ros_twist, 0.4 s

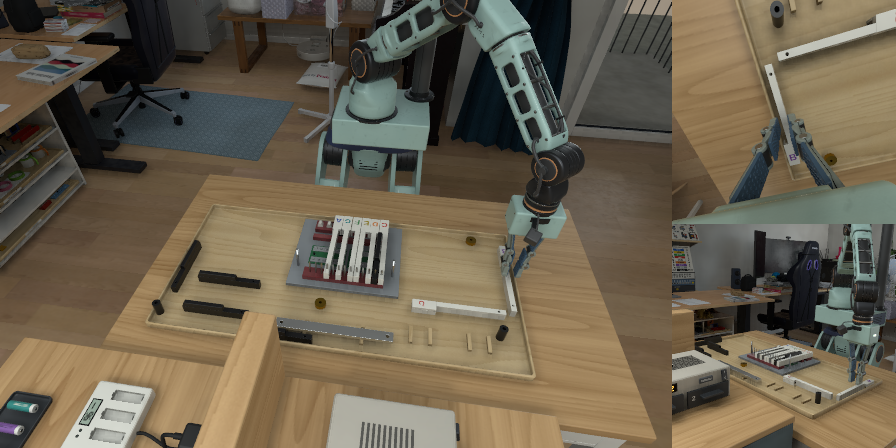R 461 363 62, 0 0 -100, -1 -100 0, 16. Base. Camera 1150 57 779, -73 -10 -68, -14 99 0

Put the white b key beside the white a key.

twist: {linear: {x: 0.000, y: 0.002, z: -0.034}, angular: {x: 0.01, y: 0.00, z: 0.02}}
gripper: {position: 0.024}
cmd_vel: {linear: {x: 0.000, y: 0.000}, angular: {z: 0.000}}
